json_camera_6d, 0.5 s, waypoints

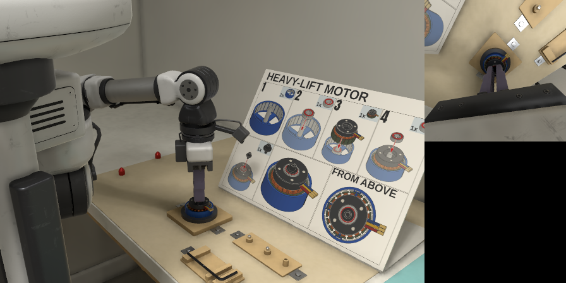R -27 106 883, 0 94 35, 9 35 -93, 7. Base. Camera 1332, 0 -93 -36
{"arm": {"position": [-0.027, 0.106, 0.883], "rotation": [0.996, -0.036, 0.086, 0.093, 0.346, -0.934], "gripper": 0.007}, "base": [0.000, 0.000, 0.000]}

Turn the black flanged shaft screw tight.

{"arm": {"position": [-0.027, 0.106, 0.883], "rotation": [0.996, -0.035, 0.080, 0.088, 0.357, -0.930], "gripper": 0.022}, "base": [0.000, 0.000, 0.000]}
